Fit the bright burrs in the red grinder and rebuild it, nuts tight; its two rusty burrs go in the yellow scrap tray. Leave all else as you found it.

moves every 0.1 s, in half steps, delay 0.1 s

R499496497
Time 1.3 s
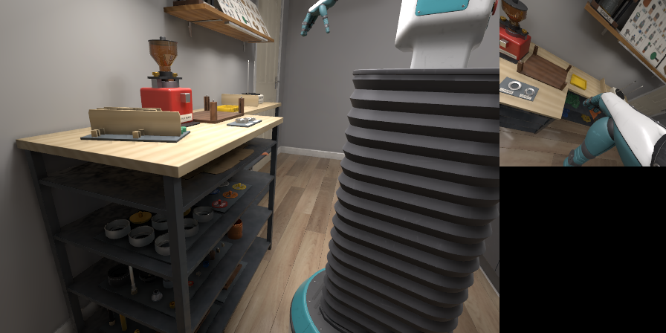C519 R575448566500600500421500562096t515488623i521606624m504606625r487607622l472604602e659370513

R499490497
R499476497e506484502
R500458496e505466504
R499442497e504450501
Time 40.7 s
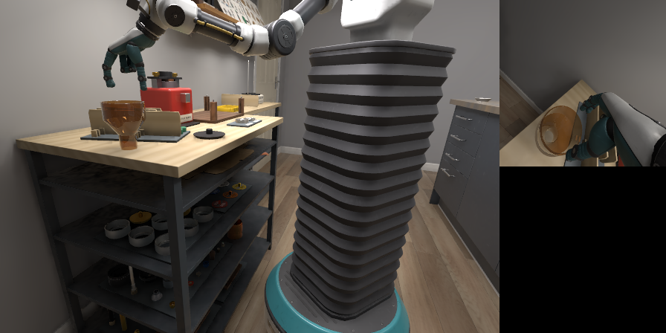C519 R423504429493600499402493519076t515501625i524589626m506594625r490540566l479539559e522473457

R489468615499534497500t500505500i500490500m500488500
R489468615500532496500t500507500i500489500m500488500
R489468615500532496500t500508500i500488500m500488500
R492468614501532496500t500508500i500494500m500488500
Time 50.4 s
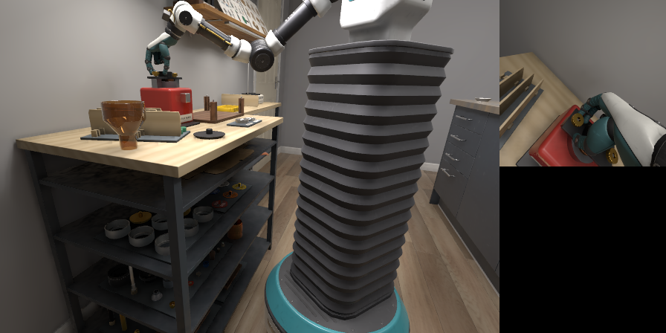C519 R417494508500600500402500517030t514526624i524574626m506569626r490540566l478539559e514477519

R471496532i500498500
R503496573
R537496563i500501500
R552496526t490504499
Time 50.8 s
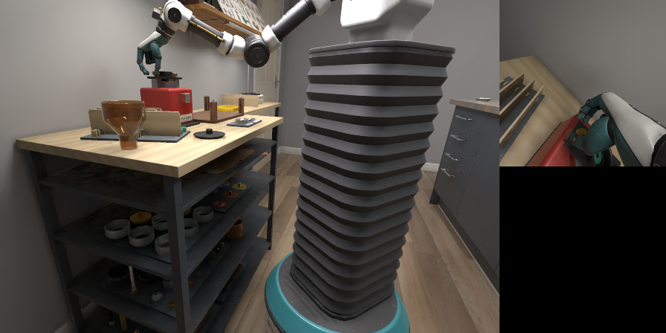C519 R411494508500600499401501516029t524523625i524567625m506567625r490540566l478539559e510474517

R535498464t494505499
R504496425t499501500
R470496431
R457496465i500492499
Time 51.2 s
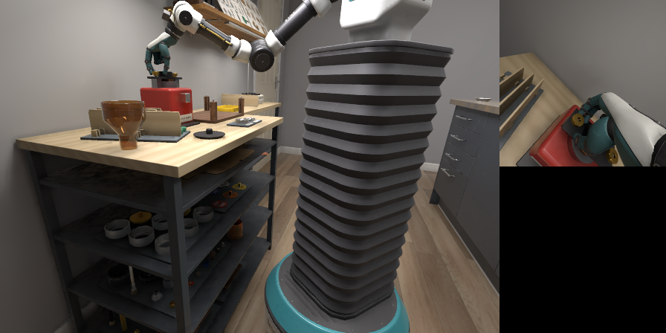C519 R417494508500600500402500517030t514526624i524574626m506570626r490540566l478539559e514477519

R481496510i500498500
R515496535
R525496535
hold
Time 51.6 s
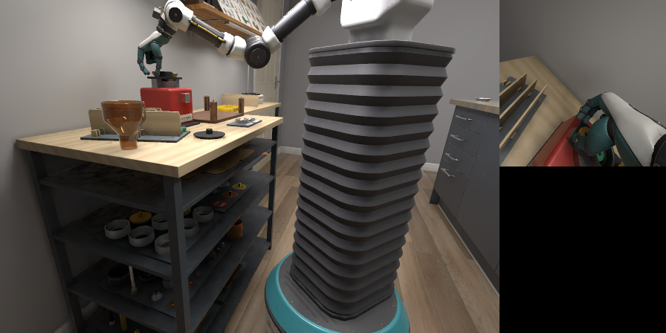C519 R413494506500600500401500517026t515526624i524567625m506567625r490540566l478539559e511475516

hold
hold
hold
hold
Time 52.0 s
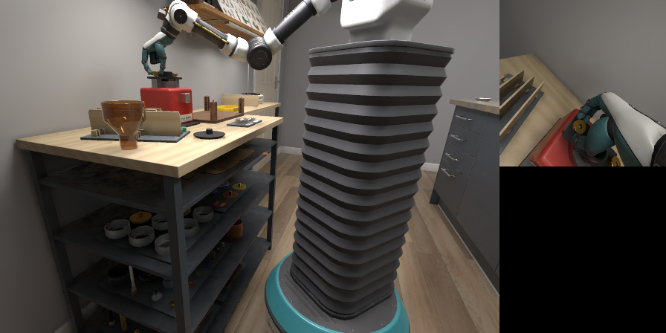C519 R414494508500600500401500517026t515526624i524567625m506567625r490540566l478539559e512476518

R487496484
R476496478
R485496512
R508498554
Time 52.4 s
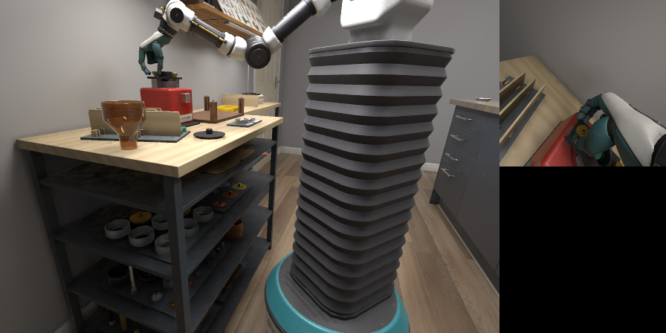C519 R412494506500600500401500517028t515524625i524567625m506567625r490540566l478539559e510475514

R535496556t498505499
R551496523t493510498
R537496464t497506499
R505496427t500501500
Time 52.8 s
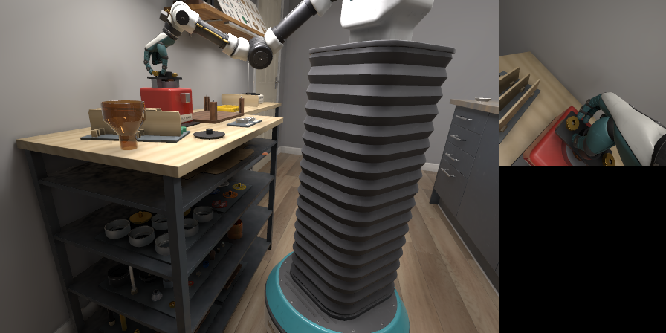C519 R416494513500600500401500517026t515526624i524567625m506567625r490540566l478539559e514475524

R472496432
R457498471t501498501i499492499
R471496532t500499500i500498500
R500496575i500501500
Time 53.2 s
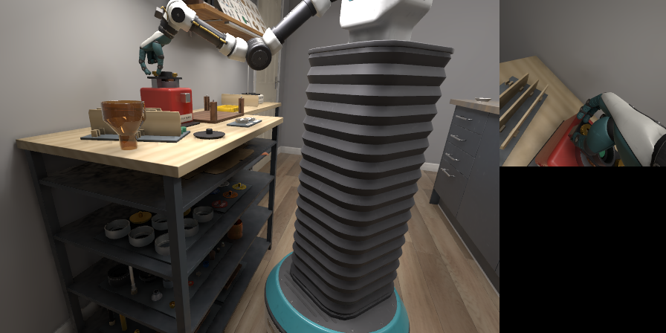C519 R413494504500600500401500517026t515527624i524567625m506568625r490540566l478539559e511476513

R537496563i500501500
R552496528t491505499
R535498464t496505499
R502496424t499501500
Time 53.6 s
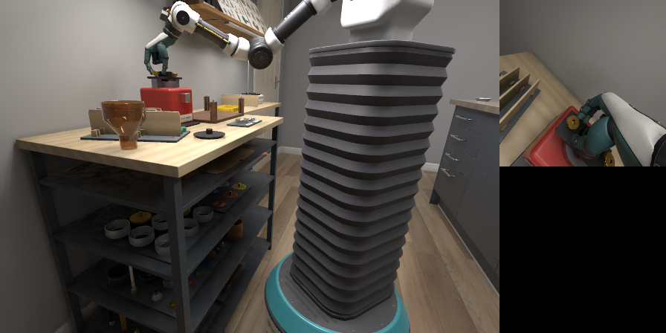C519 R416494513500600500401500517027t515525624i524567625m506567625r490540566l478539559e514475524

R470496431t501500500
R456496469i500492499
R473496533i500498499
R503496573
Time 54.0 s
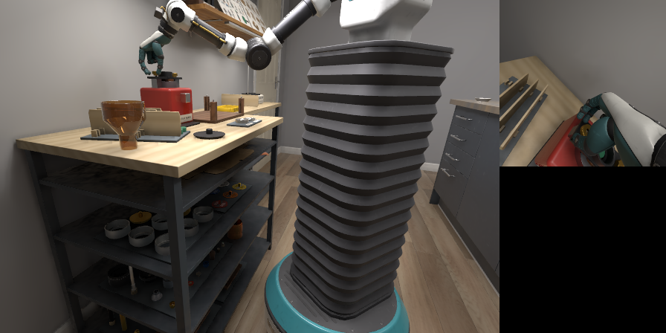C519 R412494504500600500401500517026t515526624i524567625m506568625r490540566l478539559e510475513

R538496565i500501500
R552496528t491505499
R535498462t496505499
R502496424t499502500
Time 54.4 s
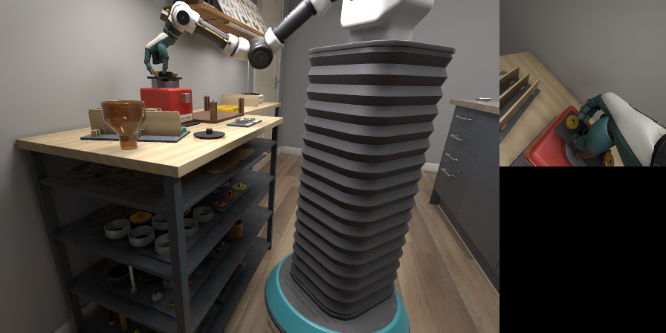C519 R416494513500600500401500517027t516525624i524567625m506567625r490540566l478539559e514475525

R471496429
R456498469t501500500i500492499
R480496514i500498500m500496499
R514496537m500499500
